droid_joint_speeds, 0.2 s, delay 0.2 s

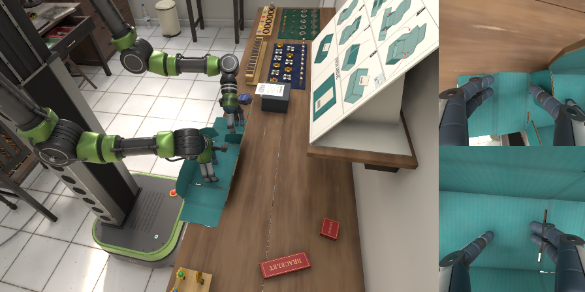R joints -16 4 85 38 -76 87, 506 -41 821, 21 0 -98, 16 -99 3, 60, tips 0 -39 146, 12 38 147, -12 38 147. L joints 7 8 79 53 -87 74, 550 157 841, 21 -21 -95, -6 -98 21, 59, tips 0 38 145, 12 -37 146, -12 -38 146. Torso joints 715. Base. Camera 719 -549 1581, -22 62 -76, 97 23 -9

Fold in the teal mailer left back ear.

[0.00, 0.00, 0.00, 0.00, 0.00, 0.00, 0.52, 0.000, -0.005, -0.001, 0.000, 0.000, 0.000, 0.000, 0.000, 0.000, -0.25, 0.16, -0.26, -0.18, 0.29, 0.15, 0.51, 0.000, 0.006, -0.001, 0.000, 0.000, 0.000, 0.000, 0.000, 0.000, 0.000, 0.000, 0.000, 0.00]
